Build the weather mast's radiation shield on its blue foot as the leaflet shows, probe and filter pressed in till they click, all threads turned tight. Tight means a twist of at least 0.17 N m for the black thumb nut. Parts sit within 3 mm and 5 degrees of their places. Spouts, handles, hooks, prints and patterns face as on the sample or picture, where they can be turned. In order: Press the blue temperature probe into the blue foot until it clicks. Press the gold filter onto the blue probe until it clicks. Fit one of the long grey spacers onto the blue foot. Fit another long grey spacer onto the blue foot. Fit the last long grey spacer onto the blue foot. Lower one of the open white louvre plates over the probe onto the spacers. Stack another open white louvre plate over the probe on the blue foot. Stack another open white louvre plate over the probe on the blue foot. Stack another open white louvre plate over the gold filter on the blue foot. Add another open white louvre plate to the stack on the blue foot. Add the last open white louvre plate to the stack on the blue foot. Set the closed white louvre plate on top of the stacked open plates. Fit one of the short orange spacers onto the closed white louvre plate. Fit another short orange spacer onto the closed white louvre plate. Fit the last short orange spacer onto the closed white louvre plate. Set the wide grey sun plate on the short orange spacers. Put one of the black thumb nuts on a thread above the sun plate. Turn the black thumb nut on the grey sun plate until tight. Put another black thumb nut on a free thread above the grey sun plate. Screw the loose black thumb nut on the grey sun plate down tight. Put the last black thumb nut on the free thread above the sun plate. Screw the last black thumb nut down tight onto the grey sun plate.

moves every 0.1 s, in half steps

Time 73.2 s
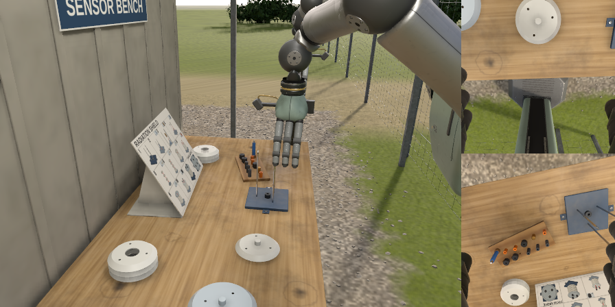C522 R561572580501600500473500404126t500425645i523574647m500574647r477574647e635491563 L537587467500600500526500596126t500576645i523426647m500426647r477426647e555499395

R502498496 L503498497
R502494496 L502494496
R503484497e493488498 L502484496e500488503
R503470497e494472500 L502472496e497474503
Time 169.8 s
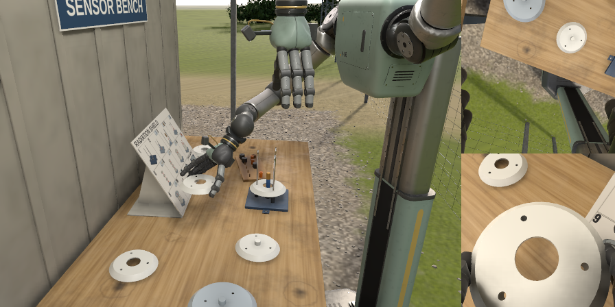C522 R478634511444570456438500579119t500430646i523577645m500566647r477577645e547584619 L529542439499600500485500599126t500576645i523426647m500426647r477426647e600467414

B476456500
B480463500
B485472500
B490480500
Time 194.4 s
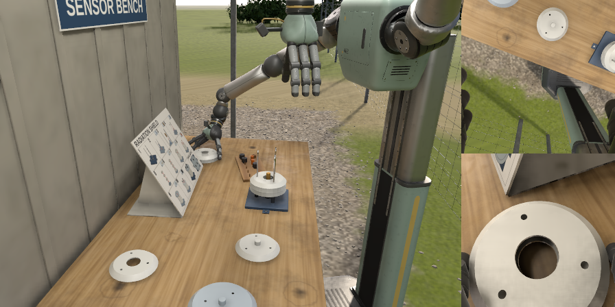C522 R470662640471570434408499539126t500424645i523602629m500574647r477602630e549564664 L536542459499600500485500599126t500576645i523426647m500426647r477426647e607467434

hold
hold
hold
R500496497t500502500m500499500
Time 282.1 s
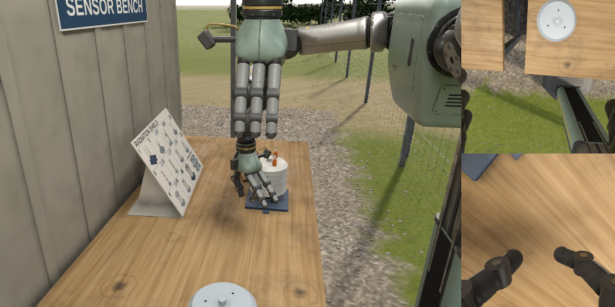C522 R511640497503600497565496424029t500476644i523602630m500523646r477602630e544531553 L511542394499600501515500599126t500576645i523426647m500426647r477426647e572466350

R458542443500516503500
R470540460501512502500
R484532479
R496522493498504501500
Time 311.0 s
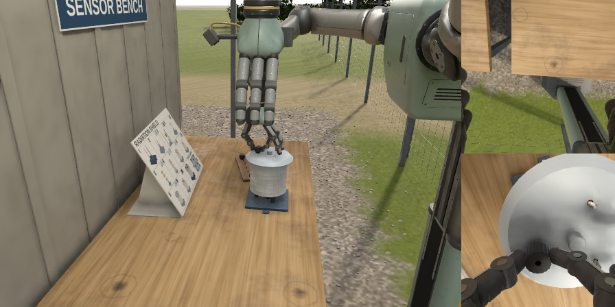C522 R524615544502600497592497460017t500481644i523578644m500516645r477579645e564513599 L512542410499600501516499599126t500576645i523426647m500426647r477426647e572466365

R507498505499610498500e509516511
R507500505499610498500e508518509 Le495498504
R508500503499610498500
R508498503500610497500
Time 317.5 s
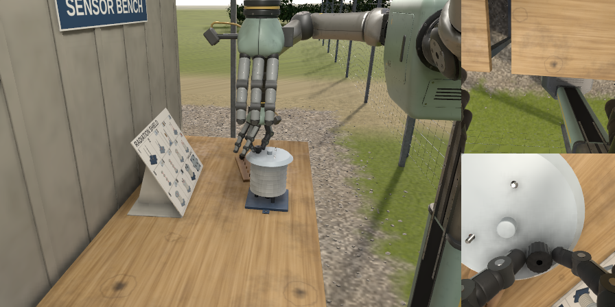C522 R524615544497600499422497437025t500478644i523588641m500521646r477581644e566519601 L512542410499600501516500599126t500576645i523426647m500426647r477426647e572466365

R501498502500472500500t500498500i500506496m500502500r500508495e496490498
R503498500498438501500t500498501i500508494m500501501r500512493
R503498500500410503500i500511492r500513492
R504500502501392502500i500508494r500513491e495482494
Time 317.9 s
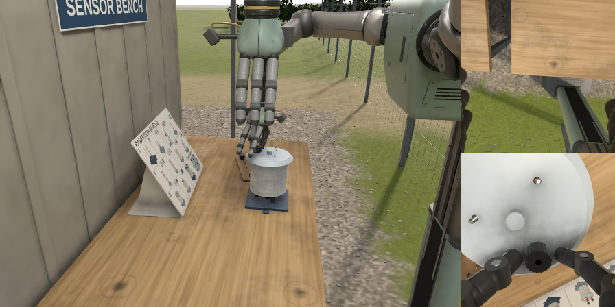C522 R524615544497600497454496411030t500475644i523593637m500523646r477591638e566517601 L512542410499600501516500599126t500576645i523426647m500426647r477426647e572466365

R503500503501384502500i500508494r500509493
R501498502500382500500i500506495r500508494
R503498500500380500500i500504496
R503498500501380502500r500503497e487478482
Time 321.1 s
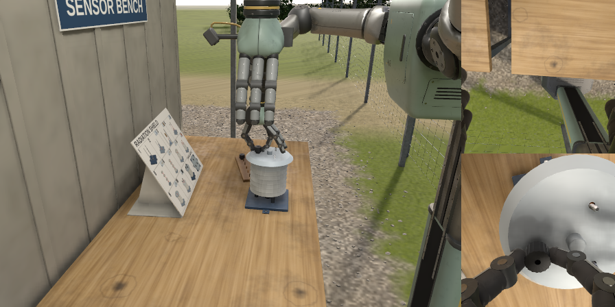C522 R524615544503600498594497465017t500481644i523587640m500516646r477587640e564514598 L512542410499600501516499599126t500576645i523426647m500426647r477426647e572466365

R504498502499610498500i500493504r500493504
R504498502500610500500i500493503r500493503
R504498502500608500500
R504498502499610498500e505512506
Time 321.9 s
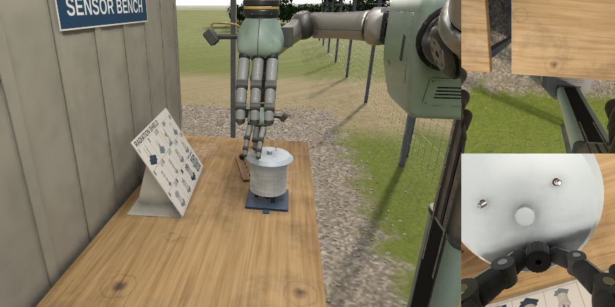C522 R523615544498600497458497410017t500481644i523578644m500517647r477578644e566518601 L512542410499600501516500599126t500576645i523426647m500426647r477426647e572466365

R503496500499584498500t500509497i500499500m500485495r500500501e496496495
R503498500500556500500t500499500i500500499m500500501r500499500
R503498500500528500500i500501500m500501500r500499500
R503498500t500499500i500501500
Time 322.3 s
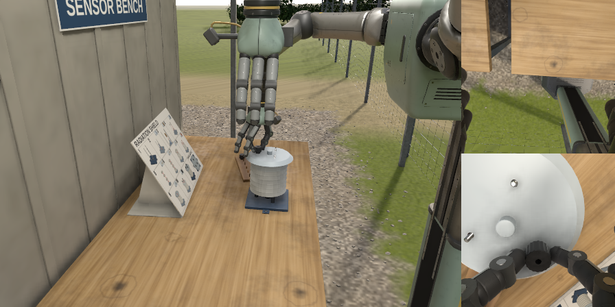C522 R524615544497600499422497437021t500479645i523578644m500519648r477577645e566518601 L512542410499600501516499599126t500576645i523426647m500426647r477426647e572466365

Rm500500499
Rt500498500i500502499m500502499r500504498
Rt500495500i500508496m500505499r500509496
Rt500494500i500515491m500505499r500514493
R503498500501478502500t500496500i500516490m500503500r500514492
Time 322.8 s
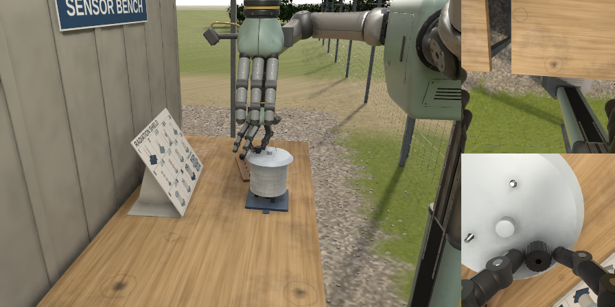C522 R524615544497600498422497438029t500476645i523585641m500523646r477585641e566518601 L512542410499600501516500599126t500576645i523426647m500426647r477426647e572466365

R503498500501444502500t500499500i500515490r500513491
R504498502500414500500i500511492r500512491
R504500502500396500500r500509493e496482495
R503500500498386501500
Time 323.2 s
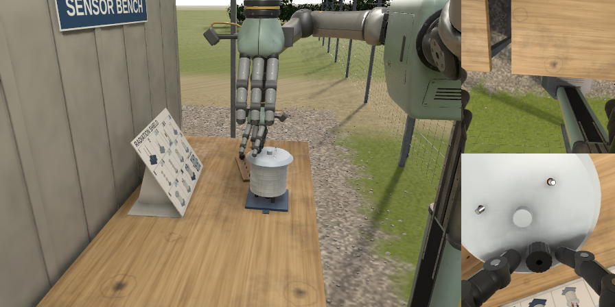C522 R524615544498600497469497405032t500474645i523600631m500524647r477600631e566516600 L512542410499600501516500599126t500576645i523426647m500426647r477426647e572466365

R501498502500382503500i500502498
R501498502501382502500r500501499
R501498502501382502500r500501499e487478482
R503498500500380500500
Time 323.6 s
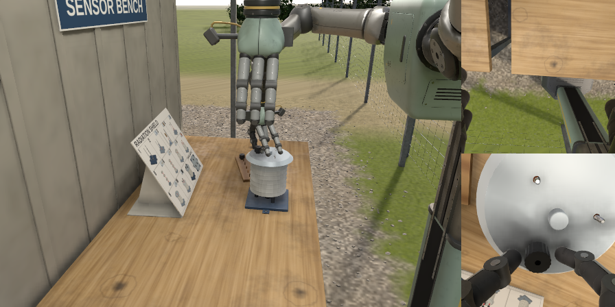C522 R524615544501600497554497416031t500475645i523602629m500524647r477602630e565512599 L512542410499600501516500599126t500576645i523426647m500426647r477426647e572467365

R501498502501382502500
R501498502501382502500e486476481
R503498500500382500500
R503498500500382500500
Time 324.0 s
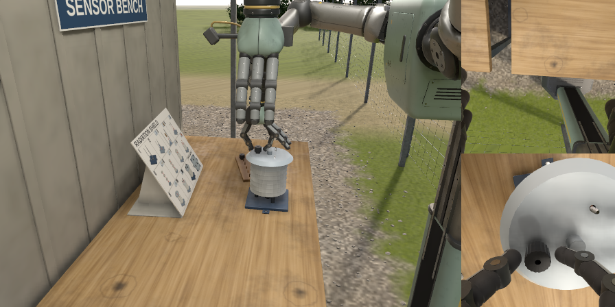C522 R524615544504600499599496489031t500475645i523602629m500524647r477602629e562506595 L512542410499600501516500599126t500576645i523426647m500426647r477426647e572466365

R503500500501382502500e487478479
R500498500501382502500
R502498499500382500500
R503498500500380500500
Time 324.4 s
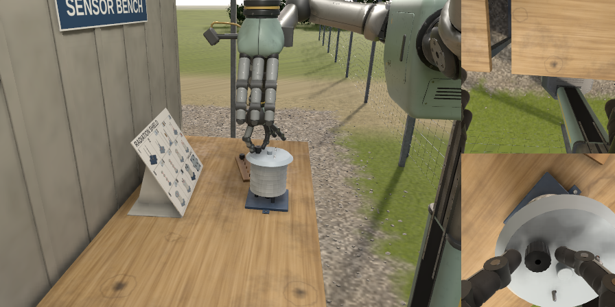C522 R523615544504600502571496571031t500475645i523602629m500524647r477602629e560502591 L512542410499600501516500599126t500576645i523426647m500426647r477426647e572466365

R503500500500384503500e498494494
R503498500500382503500
R503498500500384500500e499504498
R501498502500406500500t500504500m500496500
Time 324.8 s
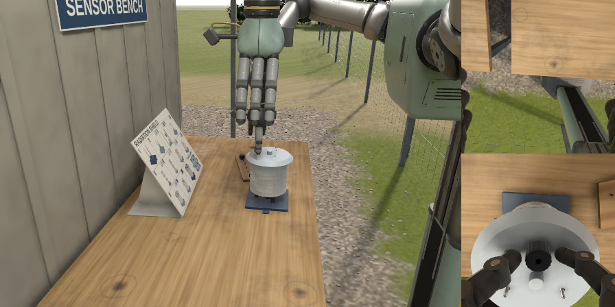C522 R523615544501600504490496599031t500475645i523602629m500524647r477603629e560500590 L512542410499600501516499599126t500576645i523426647m500426647r477426647e572466365

R504500502500444500500t500507500m500495500
R503498500500484500500t500505500m500495500
R503500500500520500500t500505500m500495500
R501500502500558500500t500500501m500495500
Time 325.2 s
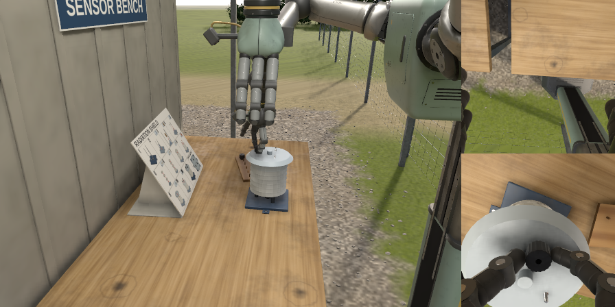C522 R523615544501600504473496596022t500479645i523602629m500519647r477603629e560500590 L512542410499600501516499599126t500576645i523426647m500426647r477426647e572466365

R503498503500588500500t500505498i500500501m500492497r500499501
R503498503500606500500t500515494i500497503m500478490r500495504
R503500503500610500500t500524489i500494505m500466482r500494505
R503498503500610500500t500526488i500494505m500465480r500494505
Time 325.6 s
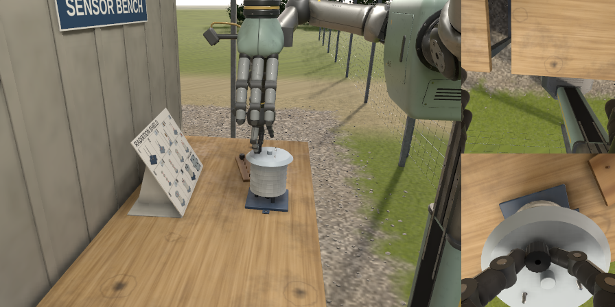C522 R523615544503600503544496590018t500481645i523600631m500517646r477599632e560505593 L512542410499600501516500599126t500576645i523426647m500426647r477426647e572466365

R504498502500610500500t500526488i500494505m500465480r500494505e505518512
R504498502500610500500i500494505r500494505
R504498502499610498500i500493505r500493505
R504496502499610498500i500493505r500493504
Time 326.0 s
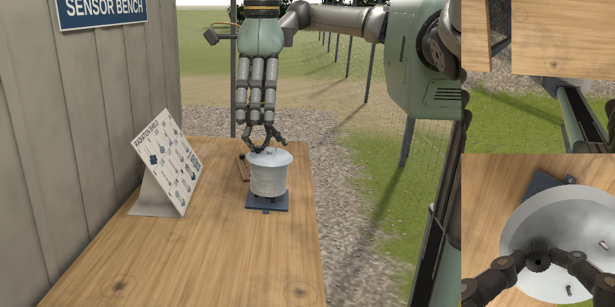C522 R523615544504600500596496529017t500481644i523593637m500516646r477592638e562510596 L512542410499600501516499599126t500576645i523426647m500426647r477426647e572466365

R504496502500610500500i500493504r500495503e508516512
R504498502500610500500i500493504r500494503
R504496502500610500500r500493504
R504496502500610500500i500494503
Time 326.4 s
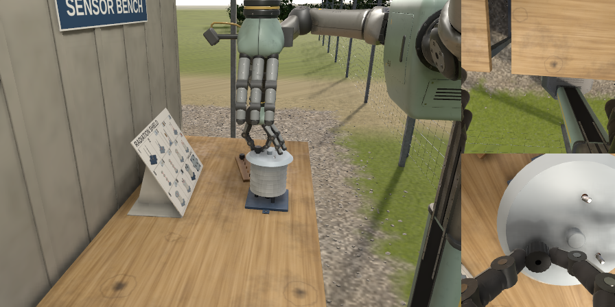C522 R524615544503600498586497450017t500481644i523585642m500516646r477585642e564514599 L512542410499600501516499599126t500576645i523426647m500426647r477426647e572466365

R504498502500610500500r500494503e506516510
R504496502499610498500i500495502
R504496499499610498500
R504496499500608500500i500497501m500464480r500498501e500496500
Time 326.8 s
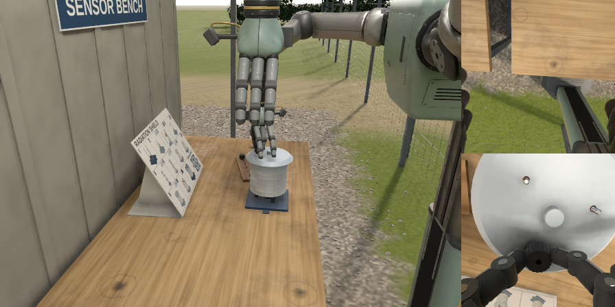C522 R524615544500600497522497402017t500482644i523580644m500517646r477579645e566519601 L512542410499600501516499599126t500576645i523426647m500426647r477426647e572466365

R503496500500608500500e497486497
R503496500500608500500
R503496500498610501500t500523489m500465481e500508500 Le495502504
R503498500498590501500t500512496m500482493
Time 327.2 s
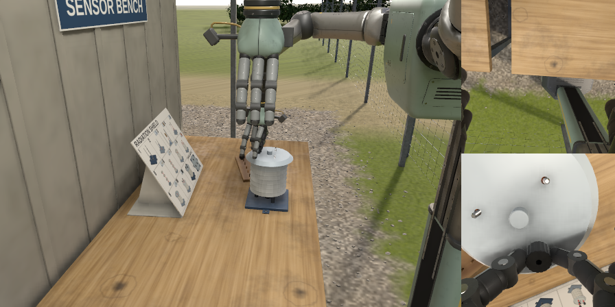C522 R524615544497600498444497417017t500482644i523578645m500517646r477578645e566518601 L512542410499600501516500599126t500576645i523426647m500426647r477426647e572466365

R502496499500562500500t500500499m500500501e495500494
R502496499499534498500t500499500m500501500
hold
Rt500500499m500500499
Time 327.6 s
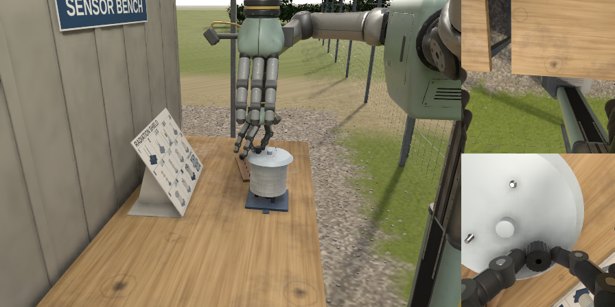C522 R524615544497600498422497438022t500479645i523578645m500519647r477578645e566518601 L512542410499600501516500599126t500576645i523426647m500426647r477426647e572466365

R503498500t500499499m500501499
Rt500497500m500504500
Rt500496500m500504500
R503498500501488502500t500497500m500503500
R503500500501456502500i500510495r500510494
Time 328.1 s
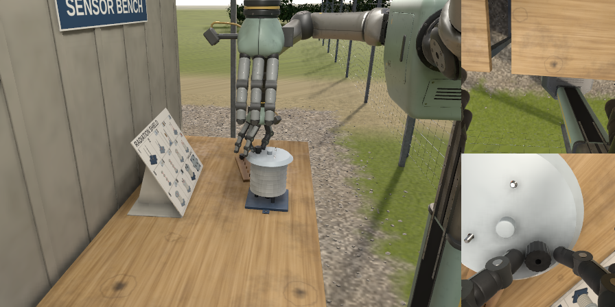C522 R524615543497600499424497435029t500476644i523578645m500523646r477578645e566518601 L512542410499600501516500599126t500576645i523426647m500426647r477426647e572466365

R503500503500422500500t500499500i500517491r500514492e497486497
R503498503500400500500i500515492r500519488
R503498500500388500500i500513491r500516489
R504500502501382502500i500508493
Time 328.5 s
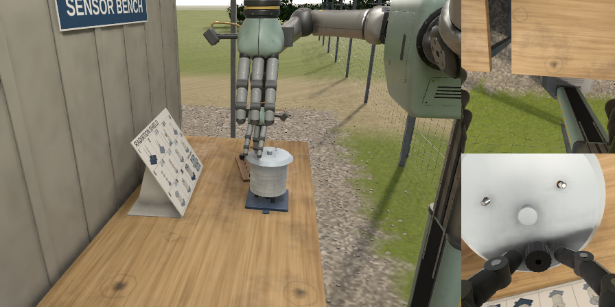C522 R524615544499600497484497401030t500475644i523594636m500523646r477596635e566515600 L512542410499600501516500599126t500576645i523426647m500426647r477426647e572466365

R501498502500380503500i500507494r500506495e492478488
R503498500500382500500i500505495r500504497
R501496502501380502500i500504497
R501498502501382502500
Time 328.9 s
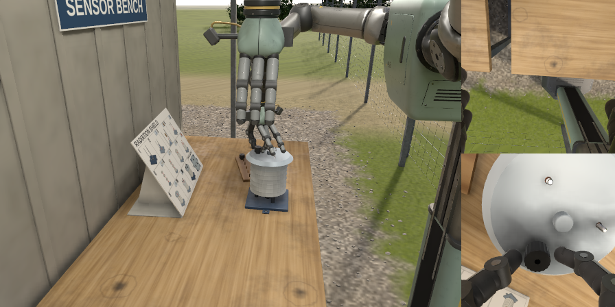C522 R524615544502600497566497425030t500475644i523602630m500523646r477603629e564511598 L512542410499600501516499599126t500576645i523426647m500426647r477426647e572467365

R501500502500380500500e484478479
R503500500500382500500
R503498500501382502500
R503500500501382502500e487476479
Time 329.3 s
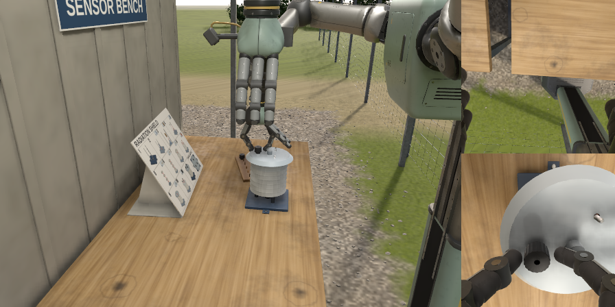C522 R524615544504600499600496504030t500475644i523603629m500523646r477603629e562506595 L512542410499600501516500599126t500576645i523426647m500426647r477426647e572466365

R501498502500380500500
R502498499500384500500
R502498499500384503500
R503498500500382503500e498492494
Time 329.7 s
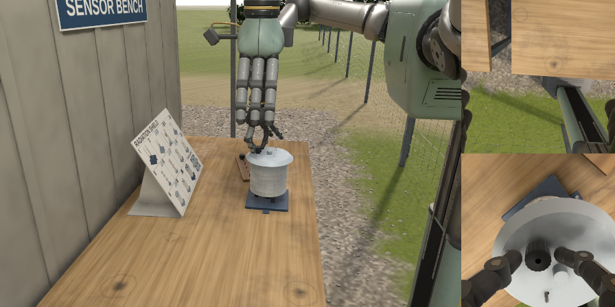C522 R523615544503600502560496580030t500475644i523603629m500523646r477603629e560501591 L512542410499600501516500599126t500576645i523426647m500426647r477426647e572466365

R501498502500380500500
R503498500500382500500e497504497
R503498500501396502500t500502500m500498500
R504500502501432502500t500505500m500496500
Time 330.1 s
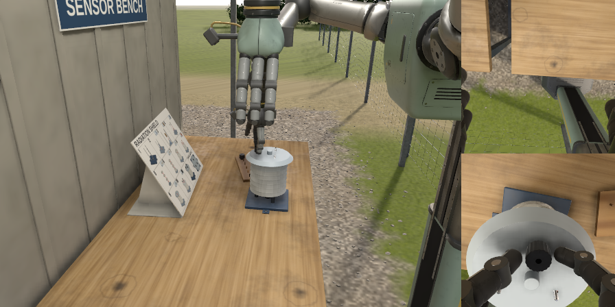C522 R523615544500600504479496598030t500475644i523603629m500523646r477603629e560500590 L512542410499600501516500599126t500576645i523426647m500426647r477426647e572466365

Rt500506500m500496500
R503500500499510498500t500504500m500496500
R501500502499546498500t500501500m500496500
R501498502500580500500t500498500m500495500
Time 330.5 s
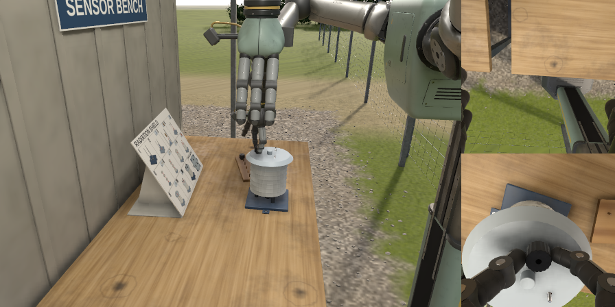C522 R523615544501600504482497598022t500479645i523603629m500519647r477603629e560501591 L512542410499600501516499599126t500576645i523426647m500426647r477426647e572466365

R503498503500600500500t500507498i500499501m500489496r500499501
R503500503498608501500t500517494i500496503m500475489r500496503
R504500502500610500500t500526488i500493506m500464479r500493506
R506498500499612498500i500493505r500493505e502520506
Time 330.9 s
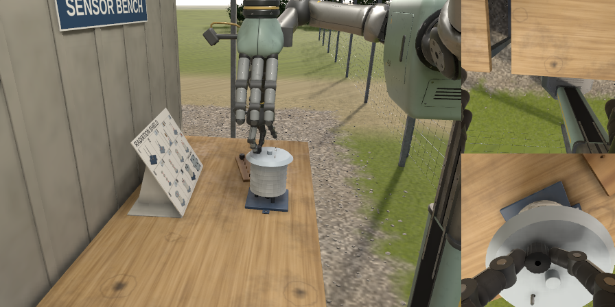C522 R523615544503600503557496582018t500481644i523599632m500517646r477599632e561506593 L512542410499600501516500599126t500576645i523426647m500426647r477426647e572466365

R506498500499608498500t500525488i500494505m500464479r500494505
R507498499500608500500i500494505r500494505
R507496499500610500500i500493504r500493504
R504496499499608498500i500493504
